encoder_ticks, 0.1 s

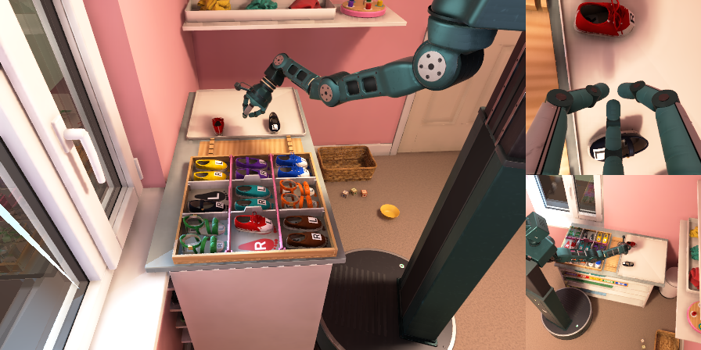R joints 41 52 42 45 -87 50, 634 -345 90, 51 -21 -84, -24 -97 10, 14, tips 0 -15 152, 13 8 152, -13 8 153. Torso joints 569. Base. Camera 280 766 758, 19 -74 -65, -97 -25 -1
2513,2643,2530,2556,1060,2619,14,0,-15,152,13,8,152,-13,8,153,569,0,0,2048

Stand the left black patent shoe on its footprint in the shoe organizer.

2562,2612,2600,2557,1103,2823,14,0,-15,152,13,8,153,-13,7,153,569,0,0,2048
